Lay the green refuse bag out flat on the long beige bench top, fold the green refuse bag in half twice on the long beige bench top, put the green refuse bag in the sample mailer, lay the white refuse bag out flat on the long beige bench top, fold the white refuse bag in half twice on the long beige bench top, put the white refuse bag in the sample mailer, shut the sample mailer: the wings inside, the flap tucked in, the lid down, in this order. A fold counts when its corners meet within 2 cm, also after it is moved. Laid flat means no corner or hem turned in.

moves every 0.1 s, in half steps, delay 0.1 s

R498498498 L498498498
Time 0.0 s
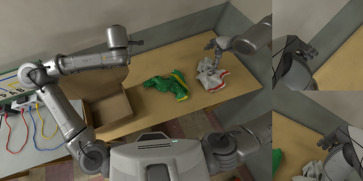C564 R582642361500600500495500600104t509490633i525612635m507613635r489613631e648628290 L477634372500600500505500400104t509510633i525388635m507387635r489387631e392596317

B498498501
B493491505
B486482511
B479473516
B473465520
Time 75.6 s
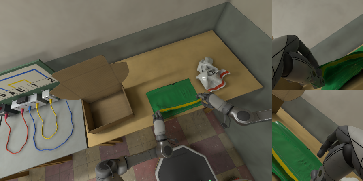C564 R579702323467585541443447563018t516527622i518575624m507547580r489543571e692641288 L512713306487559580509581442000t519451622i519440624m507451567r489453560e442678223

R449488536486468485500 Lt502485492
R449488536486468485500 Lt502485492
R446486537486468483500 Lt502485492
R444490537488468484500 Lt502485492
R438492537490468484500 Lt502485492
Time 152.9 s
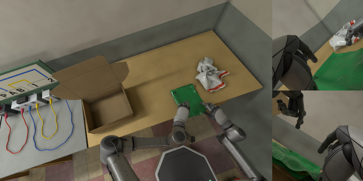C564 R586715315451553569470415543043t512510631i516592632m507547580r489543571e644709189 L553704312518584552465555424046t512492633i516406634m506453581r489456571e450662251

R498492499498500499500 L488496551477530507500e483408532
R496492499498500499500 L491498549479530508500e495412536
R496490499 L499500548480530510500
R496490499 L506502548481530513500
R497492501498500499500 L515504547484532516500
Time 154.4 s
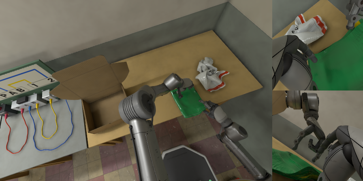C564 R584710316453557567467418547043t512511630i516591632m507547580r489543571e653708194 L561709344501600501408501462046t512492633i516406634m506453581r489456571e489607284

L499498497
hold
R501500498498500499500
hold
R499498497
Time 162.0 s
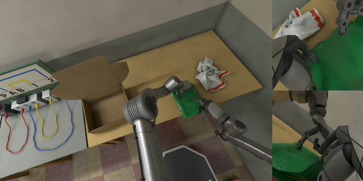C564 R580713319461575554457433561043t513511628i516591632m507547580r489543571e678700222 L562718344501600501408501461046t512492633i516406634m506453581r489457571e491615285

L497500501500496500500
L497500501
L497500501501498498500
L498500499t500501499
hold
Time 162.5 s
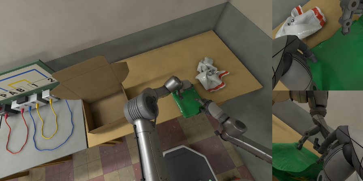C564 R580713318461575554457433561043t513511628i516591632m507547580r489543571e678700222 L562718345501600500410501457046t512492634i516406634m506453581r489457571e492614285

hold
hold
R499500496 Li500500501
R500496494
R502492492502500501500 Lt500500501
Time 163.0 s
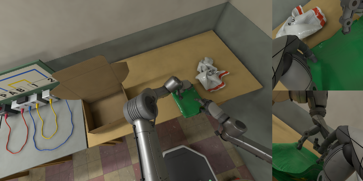C564 R580713318462575554457434561044t512509628i516591632m507547580r489543571e678700223 L562718345501600500410501457046t512492633i516406634m506453581r489457571e491615285

R504490487504500501500
R509490478
R512492470505500504500t501505502
R513496464505500504500t501509502
R515500461507500504500t501508502
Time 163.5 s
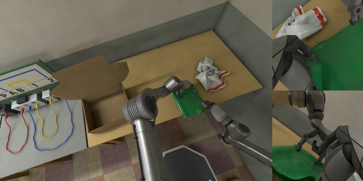C564 R582711313460572556459431559049t511504629i516591632m507547580r489543571e678700216 L562718345501600500410501457046t512492633i516407635m506453581r489457571e491614285

R517504459509500505500
R520508458510500507500 Li501500499
R524516457513500511500
R527526456517500512500
R526532458521500513500e341504387 Lt500501499
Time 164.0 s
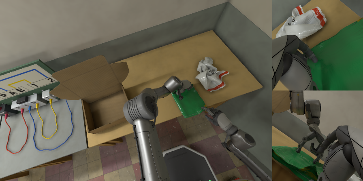C564 R588713303456564563463423552043t512510630i516591632m507547580r489543571e665701188 L562718345501600500410501457046t512492633i517407634m506453581r489457571e491615285

R524534464522500515500e362498427 Li499500500
R519530474519500514500e406498466
R512522483513500511500e443502488 Lt500501500
R505512491508500507500e473504500
Re492502504 Li500500501
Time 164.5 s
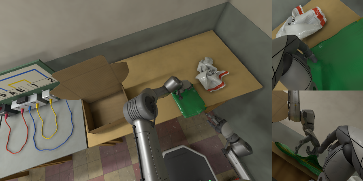C564 R593720296450547572473412539043t512510630i516591632m507547580r489543571e634701169 L562718345501600500410501457047t512493633i516407634m506453581r489457571e491615285

hold
hold
Lt500500501
R499498497
R494502494 L499500496
R489508488e501498496 L500500494500502500500i500499499
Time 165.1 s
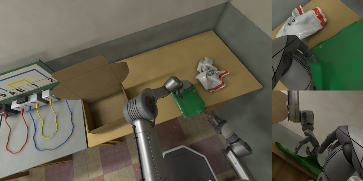C564 R592720296449547572473412538043t512510630i516591632m507547580r489543571e633701169 L562718345501600500410501457046t512492633i516407635m506453581r489457571e491615285

R487508488e506498495 L501500490500506500500t500499500
R490504491e507498498 L504500489500506500500
R495500494e504500501 L504498489500506500500
Re503500503 L502492488500506500500t500500499
L499478491
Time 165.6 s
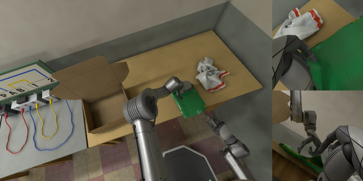C564 R590722294449547572473412538043t512510630i516591632m507547580r489543571e633700168 L562717343500600500408501461046t512492633i516406634m506453581r489457571e491614285

L497464491
L494460486503496497500
L491462476504490493500
L486468464508482488500
L484476451511476485500
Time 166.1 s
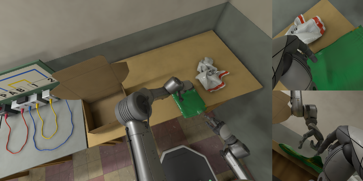C564 R590721294449547572473412538043t512510630i516591632m507547580r489543571e634700168 L561709339504600503410505457046t512492633i516406634m506453581r489456571e485608283

L481482441514472483500
L480484439514470483500
L481484440514470483500e411566449
L483486440514470481500e423572446
L483486440514470481500e435576446
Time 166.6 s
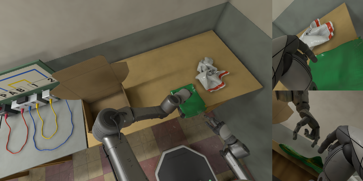C564 R590721294449547572473412538043t512510630i516591632m507547580r489543571e634700168 L556704325516597518426524437046t512492633i516406634m506453581r489457571e459619272

L483488440514470483500e444580445
L487490441516470484500e460586447
L493494443516470484500t500498498i500503498e475588452
L504500447519470487500t500495500i500505500m500500499e497592463
L516508449520470490500t501486499i501514499m501500497r500500497e519600474
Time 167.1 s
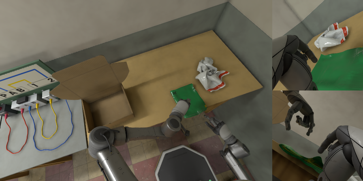C564 R590721294449547572473412538043t512510630i516591632m507547580r489543571e634700168 L553701312522591535448541425045t512491632i516407633m506453581r489457571e446640258

L526512452521470492500t500500499i500500499m501500500r501500500e538606480
L531516455523470493500m500500501r500500501e552608483
L533516456523470493500e562606482
L532516453523470493500e570604478
L532516453523470495500e577598474
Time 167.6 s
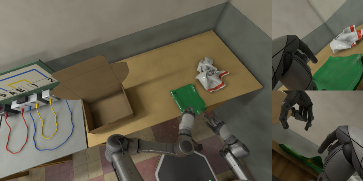C564 R590721294449547572473412538043t512510630i516591632m507547580r489543571e634700168 L559703300516579559476561425042t512489631i516409632m507453580r489456572e456666252

L533518456525470495500e581592469
L532524458525472495500e580582467
L528534458527476496500e572572464
L520552464529484495500e554562456
L512568470530492497500e536558440
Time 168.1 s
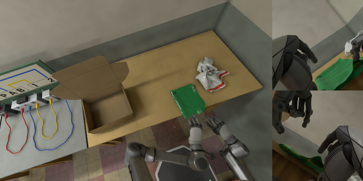C564 R590721294449547572473412538043t512510630i516591632m507547580r489543571e634700168 L565708291503565576496576435043t512490631i516409632m507453580r489456572e475689244

L507566477528498498500e523544448
L504554482521500500500e518526470
L501530492511500499500
L501510498
hold
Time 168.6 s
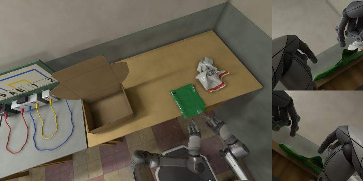C564 R590721294449547572473412538043t512510630i516591632m507547580r489543571e634701168 L567721286501546589500589454043t512490631i516409632m507453580r489456572e482699234

hold
hold
hold
L500500500
hold
hold
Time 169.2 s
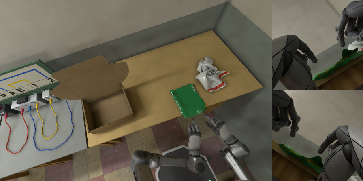C564 R590721294449547572473412538043t512510630i516591632m507547580r489543571e634701168 L567721287501547588500588453043t512490631i516409632m507453580r489456572e482699234

hold
R498496512 L500496513
R497492529e526512529 L499492529
R494490544 L496490545
R492490552 L494488553
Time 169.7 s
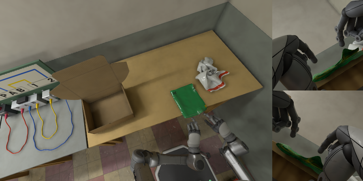C564 R590721298449547572473412538043t512510630i516591632m507547580r489543571e636702171 L566721291501547588500588453043t512490631i516409632m507453580r489456572e482698235

R489492555 L489490555e493480529
R488492551t501502498i500498498 L486494552t500498498i500502498e491478529
R487490542t502506495i500494495 L486490544t501495495i500505495
R490484532t502508492i500492492 L489484534t502492492i500508492
R491474520t501505495i500495495 L494474519t501495495i500504495
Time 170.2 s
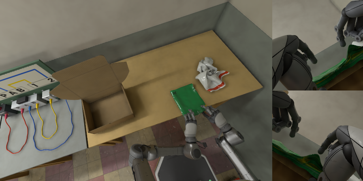C564 R587719312449547572473412538036t513515626i516586628m507547580r489543571e639708184 L564719305501547588500588453036t513486627i516414628m507453580r489456572e480693242

R494466511t501502497i500496497 L497468510t501497497i501504497
R496470505t500501499i500496499 L498470506i500504499
R498478506 L499476504t500499499i500505499
R497488510t501502500i501495500 L499488504502500501500t500498500i500505500
R494496513t501504500i501495500 L496498505t501496500i501505500
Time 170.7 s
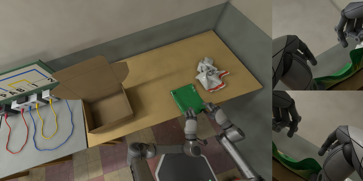C564 R586712315449547572473412538028t515519622i517579623m507547580r489543571e642709189 L563712308501547588500588453028t514481622i517421623m507453580r489456572e478690244

R494502513i501495500 L496502505t501496500i501505500e499494508
R496504511t500503500i500495500 L497504503i501505500
R498504508t500504500i500495500 L500504500t500497500i500505500
R499504504t501504500i501495500 L501504498t501496500i500505500
R500504500t501504500i501495500 L501504498t501495500i500505500
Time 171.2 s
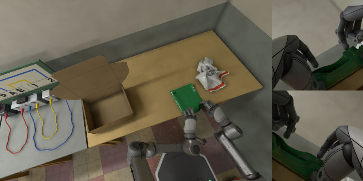C564 R585713318449547572473412538020t515524622i518572624m507547580r489543571e641710192 L562713309501547588500588453020t515477622i518428624m507453580r489456572e478690245

R500504500t501504500i501495500 L499504497t501495500i501505500
R500506500t501504500i500495500 L499504496t501495500i501505500
R499506497t501504500i500495500 L499504496t501495500i501505500
R498506499t500504500i500495500 L499504496t501495500i500505500
R500506500t501504501i501495500 L499504496t501495500i500505500
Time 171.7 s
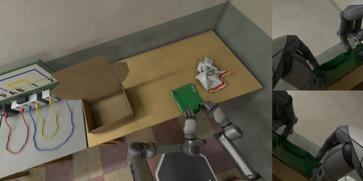C564 R585714318449547572473412539009t516530622i519564624m507547580r489543571e641710192 L562714309501547588500588453007t517468622i519436624m507453580r489456572e478690244

R501506498i501495500 L499504496t501495500i500505500
R498506499t501504501i501495500 L499504496t501495500i501505500
R498506499t501504500i500495499 Lt501495500i501505499
R498506499t501505500i500495499 L499502496t501495500i501505499
R498506499t501505500i501495499 L499504497t501495500i500505499
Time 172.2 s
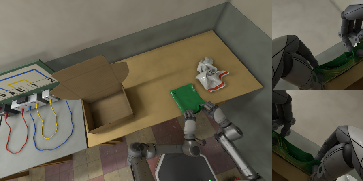C564 R585715317449547572473412539000t517536622i520557624m507547580r489543571e641710191 L562716308501547588499588453000t518461622i520443624m507453580r489456572e478691244

R498506499 L499504497t501495500
R498506499t500504500 L499504496t501493498i501506497
R498508499t501505500i500497499 L499504496t502481492i504517489m500500497r500500497
R498508499t501510496i502489493m500500499r500500499 L501504496t504471484i507527479
R498508499t502521490i504478484m500500496r500500497 Lt504467482i507530476m500500496r500500497
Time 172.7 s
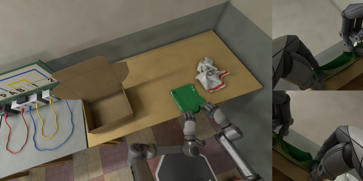C564 R586716317449547572473412538000t518542622i520555624m507547580r489543571e640710190 L562717307501547588499588453000t518460623i519444624m507453578r489456570e478692243

R498508499t504529483i508471475 L499502497t504467482i507529476m500500497r500500497
Rt503528485m500500497r500500497 L499502497t504468482m500500497r500500497
Rt503528485i507471476m500500497r500500497 Lt504468482m500500497r500500497
Rt503528485m500500497r500500497 Lt504468483i507529477m500500497r500499497
Rt503528485m500500497r500500497 Lt504468483m500500497r500499497
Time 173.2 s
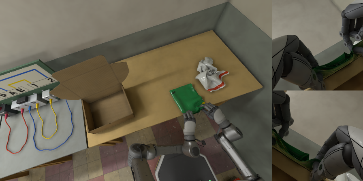C564 R586717317449547572473412538000t519543621i520555624m507547575r489543566e640710190 L562718307501547588500588453000t518460622i520444624m507453573r489456565e479692243

Rt503528485m500500497r500501497 Lt504468483m500500497r500499497
Rt503528485m500500497r500501497 Lt504468483m500500497r500499497
R498504499t503528484m500500497 Lt504468483m500500497
R499504496t503528484m500500497r500501498 L499500496t504468483m500499498r500499499
R503504490t503527484m500501498 L501500490t504468483r500499499
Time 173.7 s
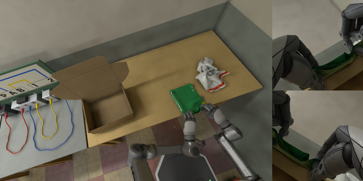C564 R586717316449547572473412538000t519544621i520555624m507547570r489544562e640710190 L562718307501547588500588453000t518460622i520444624m507452569r489455561e479692243

R505502483t503528484m500501498r500502499 L504500487t504468483
R507500477t503528484 L505498485t504468483
R508498475t503523488i506475480m500501499r499501499 L504498482t504468483
R508498475t502518492i505479485m500501498r499501498 L504500482t504468483
R506498481t501512495i503484490 L504500487t504468483e504500501
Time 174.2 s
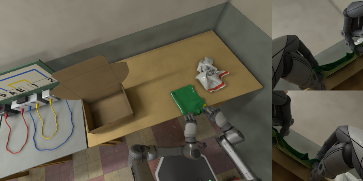C564 R588718312449547572473412538000t519543621i520555624m507549567r489547560e640708186 L563718303501547588500588453000t518460622i520444624m507452568r489454560e479693241

R504498487t501512495 L503500490t504468483
R502500492t501512495m500500501r500500501 Lt504468483
Rt501512495 Lt504468483
Rt501512495 Lt504468483
Rt501512495 Lt504468483
Rt501511495i503485490m500499501 Lt504468483
R499498497t500503498i501495495m500499504r501498503 Lt504468483
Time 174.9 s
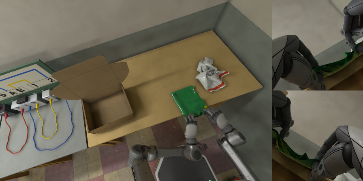C564 R589718310449547572473412538000t518543622i520555624m507549567r488547560e640707183 L564718302501547588500588453000t518460622i520444624m507452568r489454560e480693241

Rt498490500i499512499m500498508r501499505 Lt504468483
Rt497482501i497522500m500497509r500498508 Lt504468483
Rt497482501i497522501m499499508r500499506 Lt504468483
Ri498512501m499501505r500499505 Lt504468483
Rt499496500m500501503r500499504 Lt504468483
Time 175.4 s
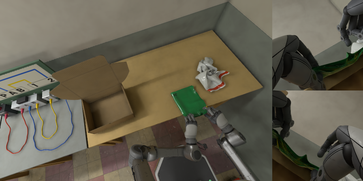C564 R588718310449547572473412538020t516525622i517577624m507546578r489545568e640707183 L564718302501547588500588453000t518460622i520444624m507452568r489454560e480693241

Lt504468483
Lt504468483
Lt504468483
R499498497 Lt504468483
Lt504468483
R499498497 Lt504468483
R497498497 Lt504468483
Lt504468483
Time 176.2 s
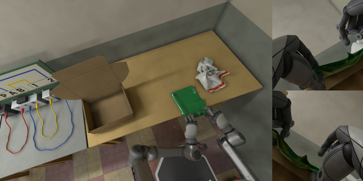C564 R588718309449547572473412538023t515523622i517578624m507547580r489544572e640707183 L564718302501547588500588453000t518460622i520444624m507452568r489454560e480693241

Lt504468483
R499498497 Lt504468483
R499500497 Lt504468483
R499504497 Lt504468483
R498508499 Lt504468483
R497510501 Lt504468483
R497512501 Lt504468483
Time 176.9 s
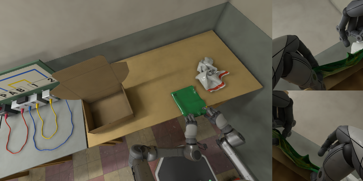C564 R588718309449547572473412538023t515523622i517578624m507547580r489544572e639707183 L564718302501547588500588453000t518460622i520444624m507452568r489454560e480693241

R497512503 Lt504468483
R495510509 Lt504468483
R493504515 Lt504468483
R493496517 Lt504468483
R493488515 Lt504468483
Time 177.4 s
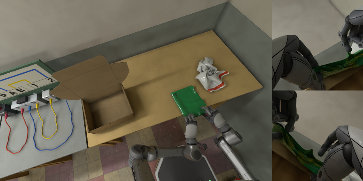C564 R586722312449546572473411538023t515523622i517578624m507547580r489544572e637708185 L564718302501547588500588453000t518460622i520444624m507452568r489454560e480693241

R496478507 Lt504468483
R497474501 Lt504468483
R498476499 Lt504468483
R498482499 Lt504468483
R501488498 Lt504468483
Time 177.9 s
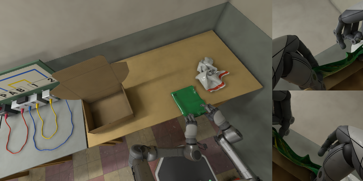C564 R585717314449547572473412538023t515523622i517578624m507547580r489544572e639709187 L564718302501547588500588453000t518460622i520444624m507452568r489454560e480693241

Lt504468483
Lt504468483
Lt504468483
R499500497t500502500i500497500 Lt504468483
R499504497t501505500i501494500 Lt504468483
R495510494500498500500t501505500 Lt504468483
